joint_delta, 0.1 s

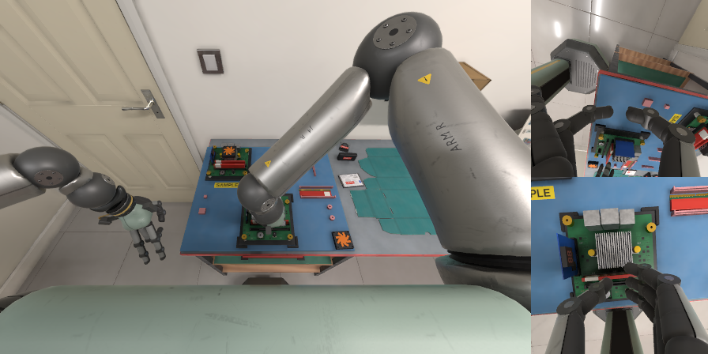R joints 109 -5 -123 126 -64 -15 -54, 373 -14 111, 29 -6 -95, 0 -100 6, 18, tips 0 -19 145, 23 16 147, 0 16 147, -23 16 147. L joints 110 86 -122 136 -72 -3 -31, 334 333 136, 3 -17 -98, 99 17 0, 16, tips 0 18 129, 23 -103 129, 0 -16 131, -23 -101 130. Torso joints 775. Base. Head 0 54. Camera 127 3 692, 58 0 -81, 0 -100 0

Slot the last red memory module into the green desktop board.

R508507508503497513503495t500504500i500496500m500496500r500496500 L500500500500500500500501t500500500i500500500m500500500r500498499 B500500500
